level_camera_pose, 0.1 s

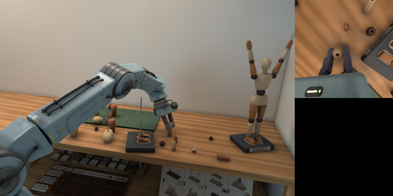R 103 488 976, 34 88 -33, -69 0 -72, 24. Camera 541, 1 34 94, 100 -2 0
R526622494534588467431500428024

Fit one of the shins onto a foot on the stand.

R526619494534588467431500428014
